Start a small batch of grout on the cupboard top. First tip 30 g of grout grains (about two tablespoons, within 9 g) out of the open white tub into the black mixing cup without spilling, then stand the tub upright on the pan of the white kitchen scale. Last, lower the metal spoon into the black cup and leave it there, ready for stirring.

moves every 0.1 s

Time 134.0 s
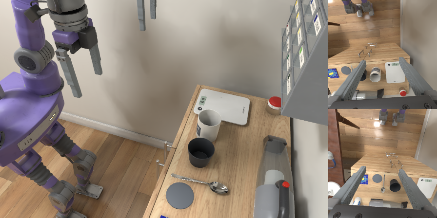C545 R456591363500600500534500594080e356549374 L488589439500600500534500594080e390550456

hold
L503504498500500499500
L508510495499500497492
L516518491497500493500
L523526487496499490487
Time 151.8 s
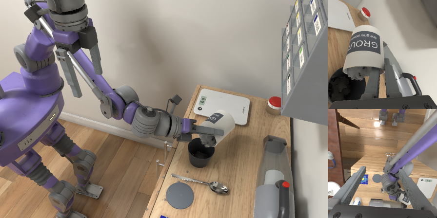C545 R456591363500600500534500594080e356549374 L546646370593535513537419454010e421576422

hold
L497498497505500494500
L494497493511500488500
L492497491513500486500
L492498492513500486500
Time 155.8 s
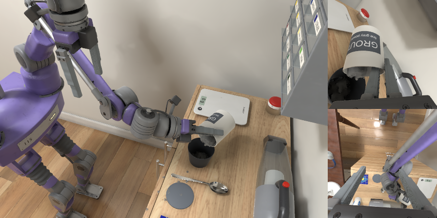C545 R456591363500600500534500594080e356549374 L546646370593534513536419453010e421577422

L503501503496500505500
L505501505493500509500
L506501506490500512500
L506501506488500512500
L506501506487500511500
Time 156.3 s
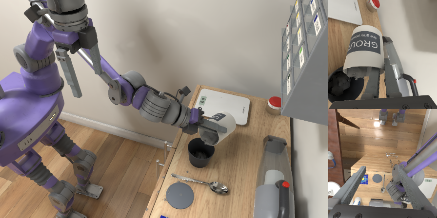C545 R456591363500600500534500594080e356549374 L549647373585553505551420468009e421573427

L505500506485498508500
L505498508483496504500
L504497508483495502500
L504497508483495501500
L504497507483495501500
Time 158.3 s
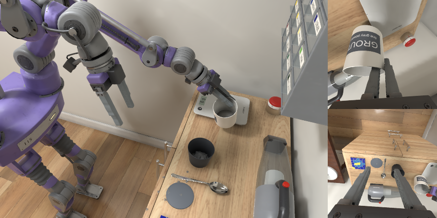C545 R478616359529595490534500594052e356549374 L564650410575565488542467584009e426570444

R533537494495500486500 L505503537490486506500
R532537494495500487493 L505503537490486506500
R533537494495500487500 L505503537489487506500
R533537494495500486493 L505503537489487506500
R533537494496500486500 L505503536490487505500
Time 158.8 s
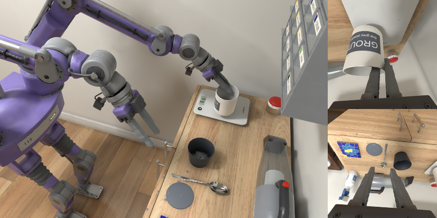C545 R496637356552583481534500594037e365551374 L567652431569572493521490597009e428571450

R532536494496500487493 L505503533491488505500
R532536493495500487500 L504505526492490504500
R532536494495500487494 L502508518494493503500
R531534495496500488500 L501511510497496502500
R527531495496500489500 L501512504
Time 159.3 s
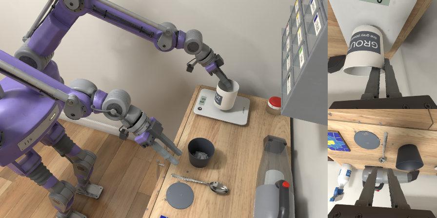C545 R514657352570566475534500594024e384559373 L569656442566575494507501600009e431573454

R520523496497500491500 L500513501
R513515498498500494500 L499512500500500500524
R506507499 L499507500
R502502500500500500497 L500502500
hold
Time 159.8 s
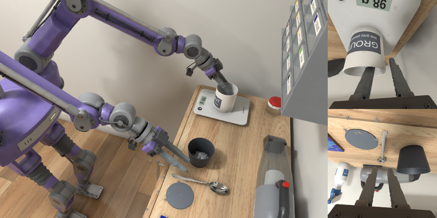C545 R519663351575560473534500594024e392565372 L569660442566575494507501600033e432575454

hold
hold
hold
hold
hold
hold
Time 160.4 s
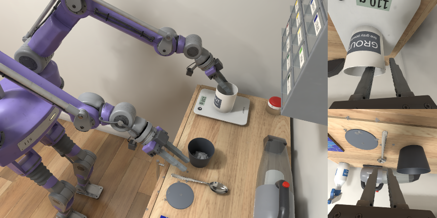C545 R519663351575560473534500594021e392565372 L569660442566575494507501600033e432575454

R503506498 L497492500
R508514496 L493484500
R512521495 L489476501
R514525494 L485471501500500500519
R512523494 L475474502
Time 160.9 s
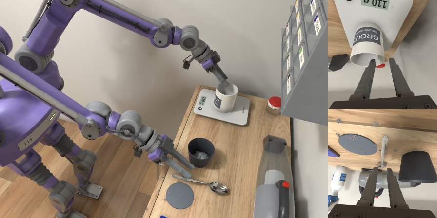C545 R524671349575560473534500594021e399571371 L564650442566575494507501600033e426568454

R508518496 L465480503500500500539
R505513498 L461485504
R503511499 L462489504500500500520
R503511499 L470492503
R503509499 L480495501
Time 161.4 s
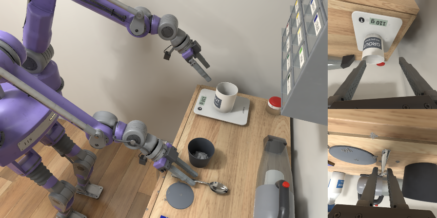C545 R527679348575560473534500594021e405577370 L545642444566575494507501600080e408557455

R501505500 L491497500
R500502500 L498499500
hold
R500500500500500499491
hold
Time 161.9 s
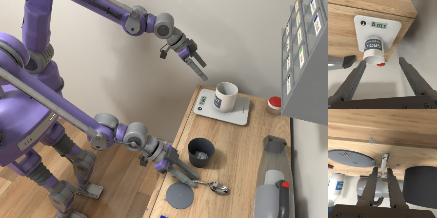C545 R527681348575560473534500594021e406578370 L543642444566575494507501600080e406555456

hold
R500500500500500500495
hold
R500500500500500500497
hold
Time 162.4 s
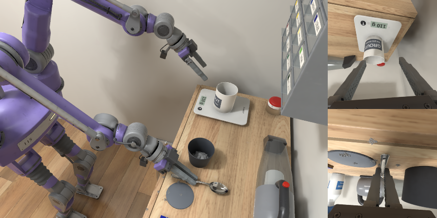C545 R527681348576560473534500594008e406578370 L543642444566575494507501600080e406556456

R500500500500500500497
hold
hold
R500491501500499503500
R499480502500498505500
R497467502501498506500
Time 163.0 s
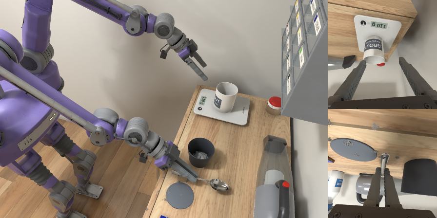C545 R527675348573564475532501595008e403575370 L543642444566575494507501600080e406556456

R496456502502497507500
R495451504502496509500
R495451506502496511500
R494460511502495514500
R493471517503494516500
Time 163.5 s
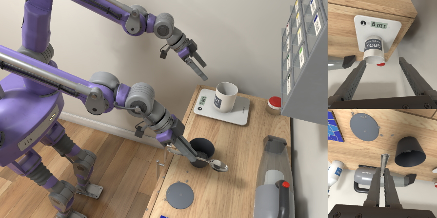C545 R524650352558580483524503597008e391564371 L543642444566575494507501600080e406555456

R492481521503493516500
R491487522503493516500
R491489522503493516500
R492489522503493517500
R492489521503494517500
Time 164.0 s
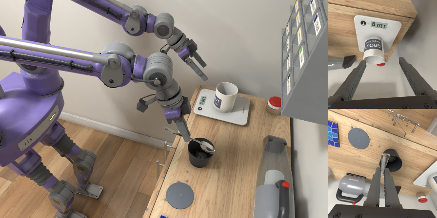C545 R519643365531595495509503600008e395568373 L543642444566575494507501600080e406556456

R493490519503495515500
R494492514503496511500
R496495510502497507500
R498498505501498503500
R499499502500499501500
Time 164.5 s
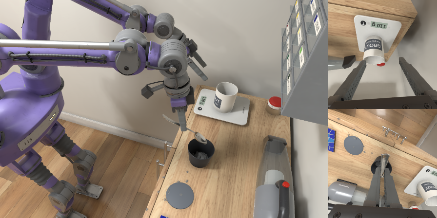C545 R517640370516599499503500600008e402574374 L543642444566575494507501600080e406556456

R500500500
hold
hold
hold
R501508499
R502518499
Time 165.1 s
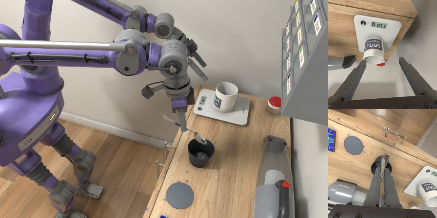C545 R517641370516599499503500600008e403574374 L543642444566575494507501600080e406555456

R503527500
R504531500
R504530499
R503525499
R502518500
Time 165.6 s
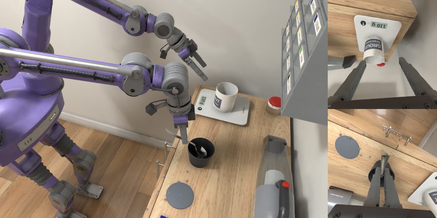C545 R519656370516599499503500600008e406578374 L543642444566575494507501600080e406556456

R502514500
R502512500
R501510500501500500524
R501506500
R500502500500500500500
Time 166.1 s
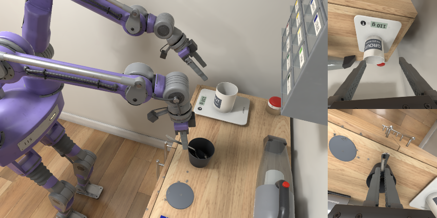C545 R519663370516599500503499600016e407580374 L543642444566575494507501600080e406556456

hold
hold
hold
hold
hold
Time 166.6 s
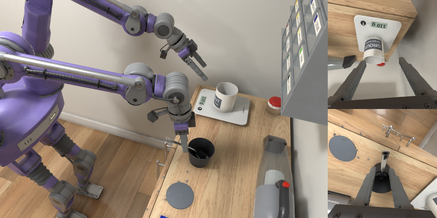C545 R519663370516599500503500600032e407580374 L543642444566575494507501600080e406556456

R499493500
R498485500500500500503
R494476501
R489469501500500500524
R480468501
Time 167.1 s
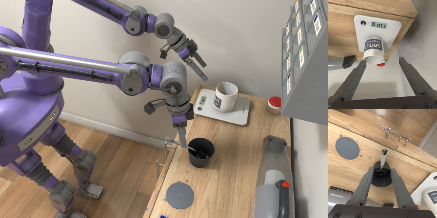C545 R517653370516599500503500600048e403575374 L543642444566575494507501600080e406556456

R472470501500500500525
R469473501
R471477501500500500510
R479484501
R487490500
